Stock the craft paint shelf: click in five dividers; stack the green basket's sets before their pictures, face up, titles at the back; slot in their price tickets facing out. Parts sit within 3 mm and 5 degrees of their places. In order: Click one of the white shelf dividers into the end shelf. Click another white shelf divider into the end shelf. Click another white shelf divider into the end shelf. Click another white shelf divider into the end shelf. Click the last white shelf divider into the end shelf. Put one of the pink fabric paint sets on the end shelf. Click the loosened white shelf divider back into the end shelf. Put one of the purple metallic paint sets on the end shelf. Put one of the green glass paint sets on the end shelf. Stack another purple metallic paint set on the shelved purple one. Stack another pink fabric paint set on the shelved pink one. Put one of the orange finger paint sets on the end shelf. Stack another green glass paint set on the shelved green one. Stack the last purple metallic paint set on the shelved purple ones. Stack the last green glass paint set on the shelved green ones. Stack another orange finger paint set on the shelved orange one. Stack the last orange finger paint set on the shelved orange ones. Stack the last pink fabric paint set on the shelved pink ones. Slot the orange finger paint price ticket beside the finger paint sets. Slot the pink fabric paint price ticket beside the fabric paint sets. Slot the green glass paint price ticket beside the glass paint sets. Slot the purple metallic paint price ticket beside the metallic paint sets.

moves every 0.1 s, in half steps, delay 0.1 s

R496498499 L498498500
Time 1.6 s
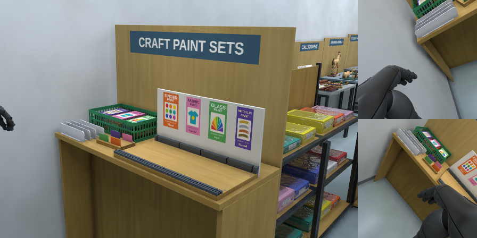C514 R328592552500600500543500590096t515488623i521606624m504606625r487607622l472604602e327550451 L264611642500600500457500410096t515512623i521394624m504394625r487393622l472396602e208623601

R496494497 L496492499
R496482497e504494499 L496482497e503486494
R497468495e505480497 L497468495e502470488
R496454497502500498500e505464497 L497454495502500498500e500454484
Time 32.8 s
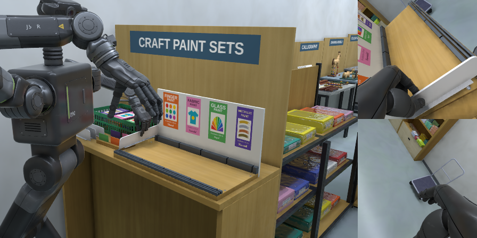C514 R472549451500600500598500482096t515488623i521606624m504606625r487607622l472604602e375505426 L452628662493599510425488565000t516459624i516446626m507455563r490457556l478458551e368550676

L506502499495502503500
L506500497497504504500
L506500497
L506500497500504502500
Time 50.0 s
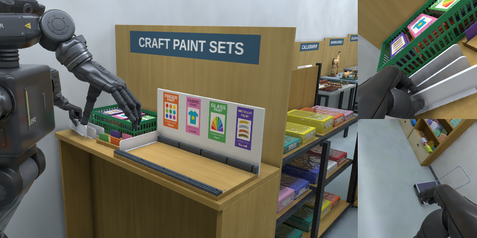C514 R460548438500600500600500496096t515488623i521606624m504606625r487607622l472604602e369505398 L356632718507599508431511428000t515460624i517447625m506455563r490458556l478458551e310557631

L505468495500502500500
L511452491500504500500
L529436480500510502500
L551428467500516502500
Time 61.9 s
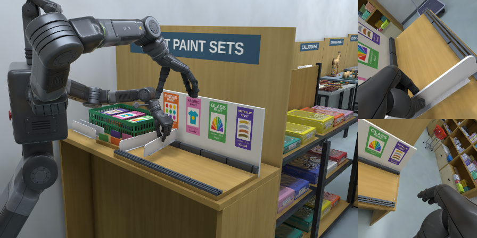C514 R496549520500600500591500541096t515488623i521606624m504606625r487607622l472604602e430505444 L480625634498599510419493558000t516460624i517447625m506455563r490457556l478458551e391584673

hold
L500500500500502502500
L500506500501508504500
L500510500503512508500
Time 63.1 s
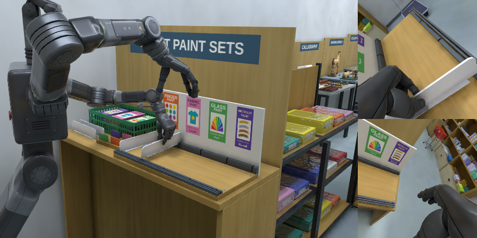C514 R496549520500600500591500541096t515488623i521606624m504606625r487607622l472604602e430505444 L481629635489599511429484568000t516460624i517447625m506455563r490457556l478458551e397583669

L503498496498506502500
L503498496
L502498498498504500500
L502498500496506499500
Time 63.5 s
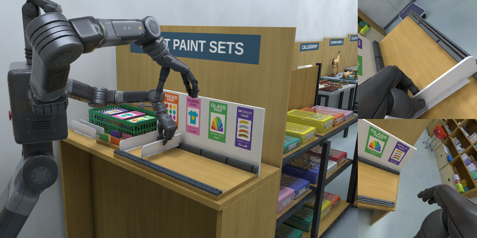C514 R496549520500600500591500541096t515488623i521606624m504606625r487607622l472604602e430505444 L482629634488599511431484571000t516460624i517447625m506455563r490457556l478458551e399583668

L502498498494506497500
L498500500493504495500
L493504505489500490500
L490506511485498488500
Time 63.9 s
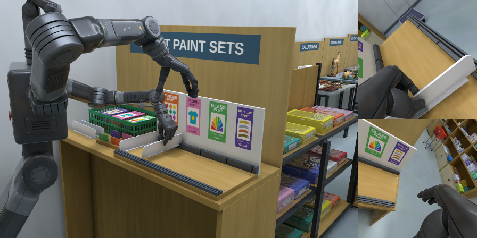C514 R496549520500600500591500541096t515488623i521606624m504606625r487607622l472604602e430505444 L483629634491599507433489573000t516461624i517448625m506455563r490457556l478458551e399584668

L490504513485496488500
L490506511489498492500t501478491
L493508509491498493500
L495510507491498495500
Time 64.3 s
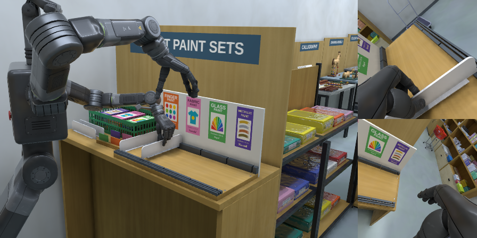C514 R496549520500600500591500541096t515488623i521606624m504606625r487607622l472604602e430505444 L482631635498600498431500573000t516460624i517447625m506455563r490457556l478458551e393587670

L497510510493498495500
L497508510495498495500
L497506504497498495500
L502506502498496498500
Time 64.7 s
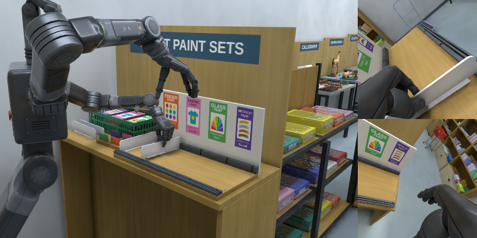C514 R496549520500600500591500541096t515488623i521606624m504606625r487607622l472604602e430505444 L481632636502600493430506571000t516460624i517447625m506455563r490457556l478458551e390589670

L506504499500496500500
L506504497500496500500
L506504497500496500500
L506500497500496498500
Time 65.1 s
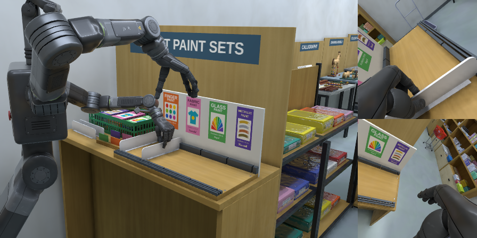C514 R495549520500600500591500541096t515488623i521606624m504606625r487607622l472604602e430505444 L482633636502600493428506570000t516461624i517448625m506455563r490457556l478458551e390590670

L502500498502500498500
L496500501503504496500
L494502503503506496500
hold
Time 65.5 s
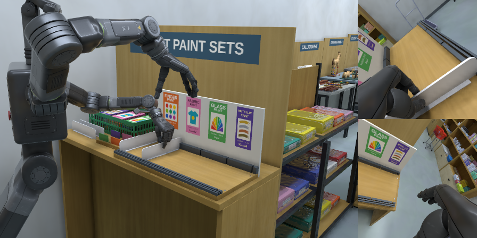C514 R495549520500600500591500541096t515488623i521606624m504606625r487607622l472604602e430505444 L482634636503600494429506570000t516461624i517448625m506455563r490457556l478458551e389590670

hold
hold
L498504502502500498500t502471486i505526486
L498508502t505457472i509540471m500500501r500501501l500501501
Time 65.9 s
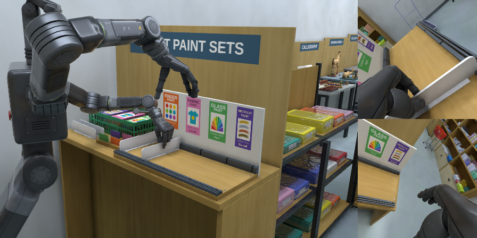C514 R496549520500600500591500541096t515488623i521606624m504606625r487607622l472604602e430505444 L481634636504600495430507571000t516461624i517448625m506455563r490457556l478458551e389591670

L498512502t508449461i512547459l500500501
L498518502i512547458
L498524500t508452463i513549457m500500499r499499499
L500530500t508454465i513550456l500500499
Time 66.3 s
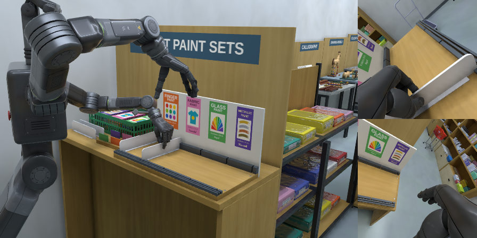C514 R495549520500600500591500541096t515488623i521606624m504606625r487607622l472604602e430505444 L481634636505600495430507571000t516456622i516445625m506455564r490458557l478458551e388591670

L502534498t509454463i513550458
L502538498
L502538498
hold
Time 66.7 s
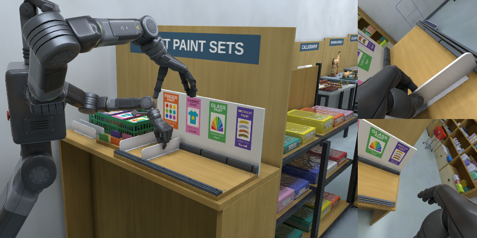C514 R494548520500600500591500541096t515488623i521606624m504606625r487607622l472604602e430505445 L481635637507600495430508571000t516454621i516443625m506455563r490457556l478458551e388592670

L505524497t508456465i513552459
L505510495e502494502
L505504495
L505498495502500502500
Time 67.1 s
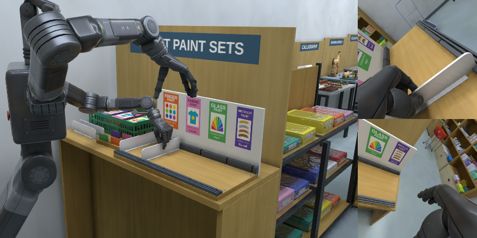C514 R495549521500600500591500541096t515488623i521606624m504606625r487607622l472604602e430505445 L480635637505600495430507571000t516454621i516443625m506455563r490457556l478458551e388591671

L505498495
hold
hold
hold
hold
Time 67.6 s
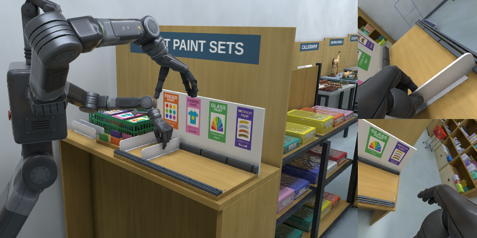C514 R495549521500600500591500541096t515488623i521606624m504606625r487607622l472604602e430505444 L480635637505600496430506571000t516454621i516442625m506455563r490457556l478458551e388590671

L502498500
hold
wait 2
L500498500
hold
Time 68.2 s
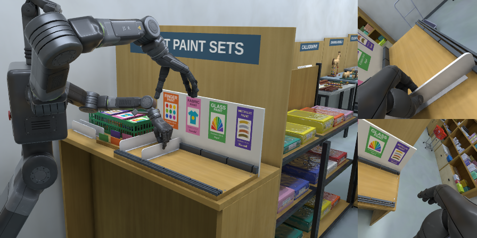C514 R495549520500600500591500541096t515488623i521606624m504606625r487607622l472604602e430505444 L480635637505600496430506571000t516453621i516442625m506455563r490457556l478458551e387590671

Lt508458467i514554457
hold
L500498500500500500500
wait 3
Lt506464476i511547469
L503498496t502485493i504521492
L507498495t500501500i500499500
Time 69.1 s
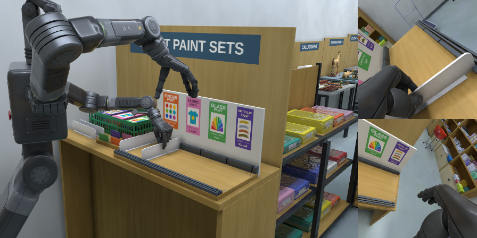C514 R495549520500600500591500541096t515488623i521606624m504606625r487607622l472604602e430505444 L480635637505600495430507571000t516453621i516441625m506455563r490457556l478458551e387590671

L505500495t500500499
Lt499499499i497496500
Lt499499499i498496500
Lt499503499i499494500m500500501r500501501l500500501
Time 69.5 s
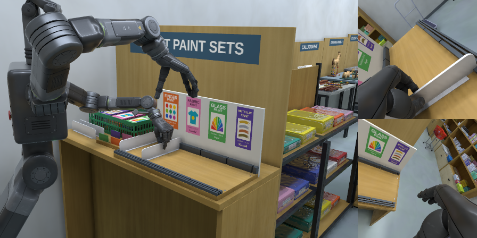C514 R495549521500600500591500541096t515488623i521606624m504606625r487607622l472604602e430505444 L481635637505600496430507571000t517458623i516441625m506455563r490457556l478458551e388590671

Lt499508501i499497500m500501505r500502504l501501504
Lt499511501i500499500m500501504r500501503l501503504
Lt499510502m500501507r500502506l501501504
Lt500505501m500500504r500501504
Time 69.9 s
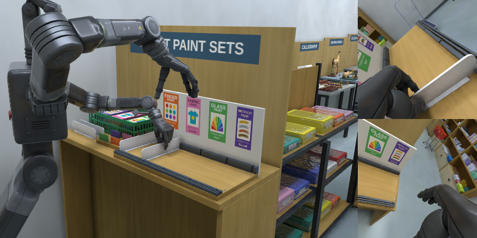C514 R496549520500600500591500541096t515488623i521606624m504606625r487607622l472604602e430505444 L481635636505600496430507571005t515465623i515436625m506456566r490458559l478460554e388590671

Lt500501501m500499504r500500504l500500502
L498496500m500500502r500499503l500500502
L498492500m500500502r500500502
L500486502m500500502r500500502l501500502
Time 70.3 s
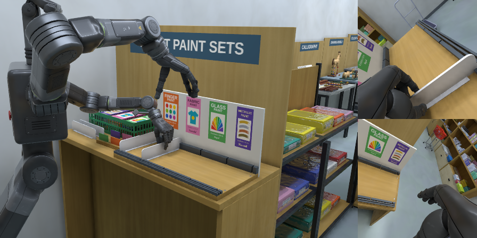C514 R496549520500600500591500541096t515488623i521606624m504606625r487607622l472604602e430505444 L481635636505600496430506571009t515470624i516436625m506456571r490459563l478460557e388590671

L500486502m500500502
Lm500500502r500501501
Lr500501501l500500501
hold
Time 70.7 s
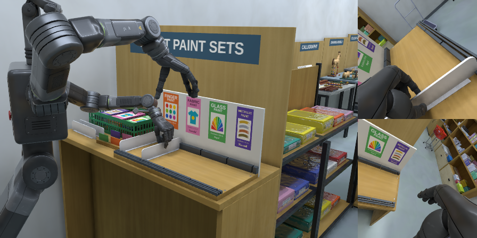C514 R496549520500600500591500541096t515488623i521606624m504606625r487607622l472604602e430505444 L481633636505600496430506571009t515470625i516436625m506456573r490459565l479460558e388590671

Ll500501501
Le499506496
Le500522486
Le499538476
Le500544470
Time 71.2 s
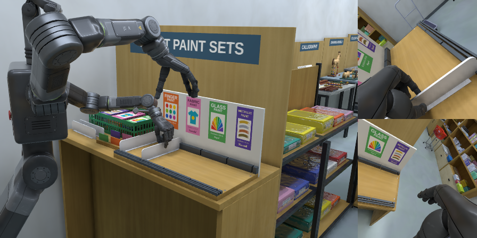C514 R496549520500600500591500541096t515488623i521606624m504606625r487607622l472604602e430505444 L481633636505600496430507571009t515470625i516436625m506456574r490460566l478461560e388591670

Le503542466
Le505540462
Le505534466
hold
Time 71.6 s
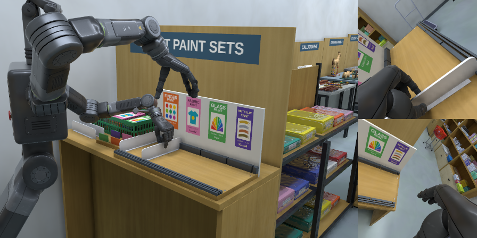C514 R496549520500600500591500541096t515488623i521606624m504606625r487607622l472604602e430505444 L481633636505600495430507571009t515470625i516437625m506456574r490460566l478461560e389600663

hold
hold
L498494500
L498486500
L498472502
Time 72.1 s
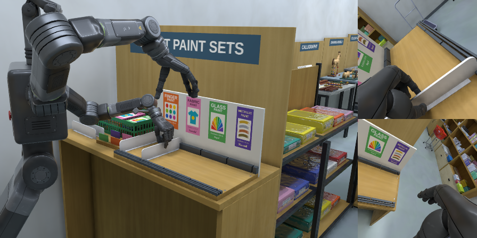C514 R496549520500600500591500541096t515488623i521606624m504606625r487607622l472604602e430505444 L481633636505600496430506571009t515470625i516437625m506456574r490460566l478461560e389602661

L495462503
L486458510500496500500
L471458520500488500500
L446468541500480500500
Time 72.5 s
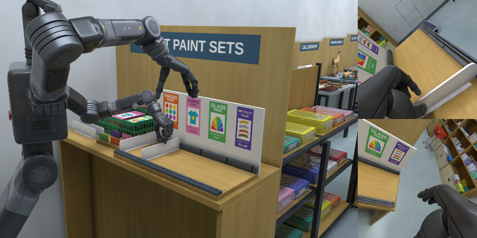C514 R496549520500600500591500541096t515488623i521606624m504606625r487607622l472604602e430505444 L481626637505600496429507570009t515470625i516437625m506456574r490460566l478461560e389600663

L423480560500472500500
L403492576500464500500
L392498582498458498500
L385502585498456498500
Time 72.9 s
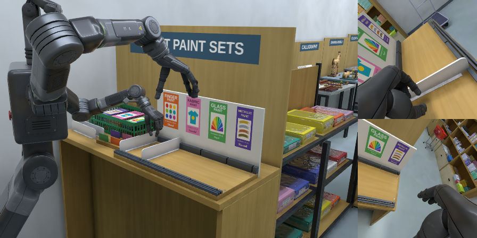C514 R496549520500600500591500541096t515488623i521606624m504606625r487607622l472604602e430505444 L467622647506600497417507556009t515470625i516437625m506456574r490460566l478461560e373600670

L385502587498458500500e353472524
L387502588500458500500e356458517
L387502588500456500500e357442511
L394502582500458500500e368436502
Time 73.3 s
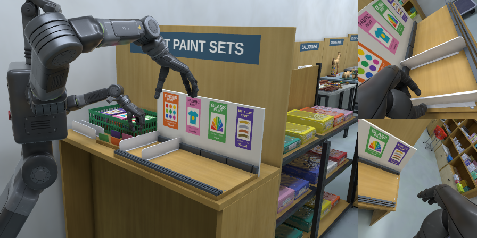C514 R495549521500600500591500541096t515488623i521606624m504606625r487607622l472604602e430505444 L445622665508600498405508529009t515470625i516437625m506456574r490460566l478461560e344595676

L403502576500462502500e392470479
L403504578500462502500e407508453
L394506584500460502500e414528436
L387508590500458502500
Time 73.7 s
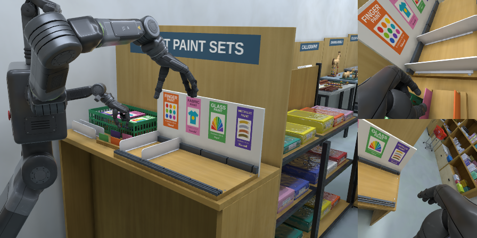C514 R495549520500600500591500541096t515488623i521606624m504606625r487607622l472604602e430505444 L425622681509600500400509502009t515470625i516437625m506456574r490460566l478461560e321588672

L387508588500456502500
L385508585500454502500
L384506583500454500500
L382506581500454500500
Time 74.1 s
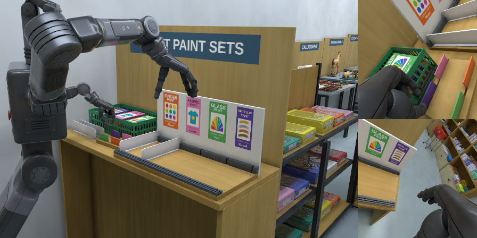C514 R495549520500600500591500541096t515488623i521606624m504606625r487607622l472604602e430505444 L402623698509600503404510472009t515470625i516437625m506456574r490460566l478461560e307594659

L378506578500454500500
L383508575500454502500
L387512571500456502500
L405518560500462502500
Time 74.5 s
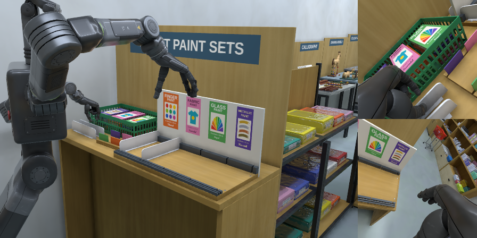C514 R495549520500600500591500541096t515488623i521606624m504606625r487607622l472604602e430505444 L378623714509599506418511444009t515470625i516437625m506456574r490460566l478461560e299597647

L425524546500470500500
L454526530500480500500
L476524515
L493514505
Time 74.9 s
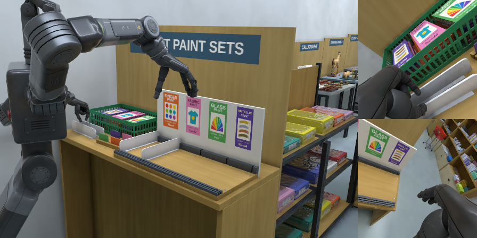C514 R495549521500600500591500541096t515488623i521606624m504606625r487607622l472604602e430505445 L363627724508599508431511428009t515470625i516437625m506456574r490460566l478461560e298599642

L500506500
L502500498500500502500
L502500498
hold
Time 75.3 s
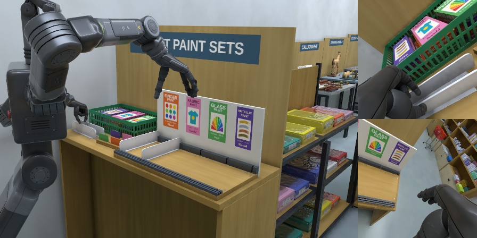C514 R495549521500600500591500541096t515488623i521606624m504606625r487607622l472604602e430505445 L361629724507599508432511427009t515470625i516437625m506456574r490460566l478461560e298600642

hold
hold
L506498501
L508500499
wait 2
